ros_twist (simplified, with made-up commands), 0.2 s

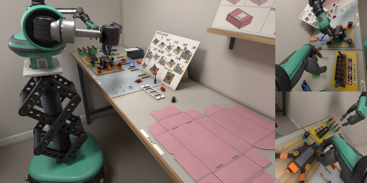R 419 136 108, 1 0 -100, -34 94 0, 21, tips 15 29 124, 24 65 125, 6 65 126, -10 40 66, -21 39 60. L 384 353 185, 0 0 -100, -64 77 -1, 21, tips 15 -22 125, 16 -72 125, 6 -44 75, -10 -40 66, -21 -39 60. Base. Camera 2 -1163 494, 40 79 -47, 89 -46 -1

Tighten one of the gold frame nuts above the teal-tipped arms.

right_twist: {linear: {x: 0.005, y: 0.001, z: -0.011}, angular: {x: 0.00, y: 0.00, z: 0.00}}
right_gripper: {position: 0.021}
right_thumb: {thumb_x: 0.000, thumb_y: 0.000, thumb_z: 0.000}
right_index: {index_x: 0.000, index_y: 0.000, index_z: 0.000}
right_middle: {middle_x: 0.000, middle_y: 0.000, middle_z: 0.000}
right_ring: {ring_x: 0.000, ring_y: 0.000, ring_z: 0.000}
right_little: {little_x: 0.000, little_y: 0.000, little_z: 0.000}
left_twist: {linear: {x: 0.000, y: 0.000, z: 0.000}, angular: {x: 0.00, y: 0.00, z: 0.00}}
left_gripper: {position: 0.021}
left_thumb: {thumb_x: 0.000, thumb_y: 0.000, thumb_z: 0.000}
left_index: {index_x: 0.000, index_y: 0.000, index_z: 0.000}
left_middle: {middle_x: 0.000, middle_y: 0.000, middle_z: 0.000}
left_ring: {ring_x: 0.000, ring_y: 0.000, ring_z: 0.000}
left_little: {little_x: 0.000, little_y: 0.000, little_z: 0.000}
cmd_vel: {linear: {x: 0.000, y: 0.000}, angular: {z: 0.00}}
